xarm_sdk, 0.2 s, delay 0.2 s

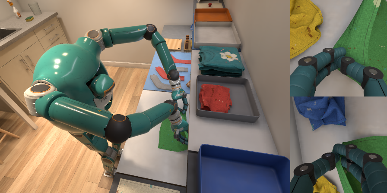R 596 -108 99, 45 -17 -88, -89 0 -46, 0, tips 0 -3 145, 12 0 144, -12 3 147. L 562 107 76, 34 -48 -81, -81 -58 0, 0, tips 0 -1 143, 12 3 145, -12 -2 146. Base. Camera 526 -557 877, -20 67 -71, 97 22 -7
right.set_servo_cartesian([596.0, -107.9, 99.0, -152.5, -8.6, -94.4])
right.set_gripper_position(0)
right.move_thumb(0.0, -2.6, 145.2)
right.move_index(11.5, 0.0, 144.2)
right.move_middle(-11.5, 2.9, 147.1)
left.set_servo_cartesian([561.5, 106.5, 75.9, -179.9, -36.0, -54.4])
left.set_gripper_position(0)
left.move_thumb(0.0, -0.5, 142.7)
left.move_index(11.5, 3.3, 144.5)
left.move_middle(-11.5, -2.3, 146.2)
base.move(0.0, 0.0, 0.0)

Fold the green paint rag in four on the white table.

right.set_servo_cartesian([578.6, -108.5, 102.0, -151.8, -8.4, -94.5])
right.move_thumb(0.0, 25.7, 125.7)
right.move_index(11.5, -18.5, 133.2)
right.move_middle(-11.5, -21.4, 132.7)
left.set_servo_cartesian([554.3, 107.5, 75.8, -179.8, -37.1, -55.9])
left.move_thumb(0.0, -22.7, 127.7)
left.move_index(11.5, 22.1, 132.6)
left.move_middle(-11.5, 19.3, 133.9)
